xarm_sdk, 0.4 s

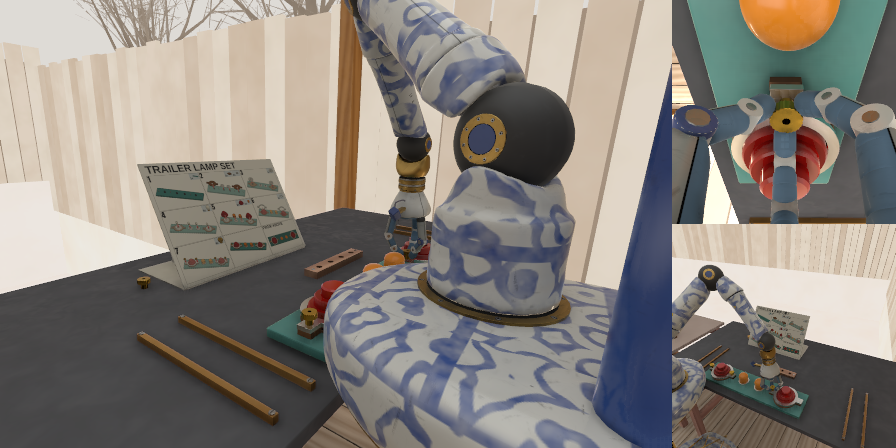R 300 -365 62, 0 -9 -100, 87 -49 5, 18, tips 0 -16 146, 16 8 146, -15 10 146. Base. Camera 1 419 319, 53 -82 -23, -83 -55 3
arm.set_servo_cartesian([300.0, -365.3, 62.1, 177.3, 4.4, 60.3])
arm.set_gripper_position(109)
arm.move_thumb(0.0, -15.7, 146.3)
arm.move_index(16.2, 7.7, 146.0)
arm.move_middle(-14.9, 9.5, 146.3)
base.move(0.0, 0.0, 0.0)

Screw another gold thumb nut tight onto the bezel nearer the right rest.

arm.set_servo_cartesian([299.4, -366.8, 62.9, 173.9, 0.9, 8.3])
arm.set_gripper_position(22)
arm.move_thumb(0.0, -6.3, 141.9)
arm.move_index(3.0, 2.1, 139.7)
arm.move_middle(-2.6, 1.4, 139.4)
base.move(0.0, -0.1, 0.0)
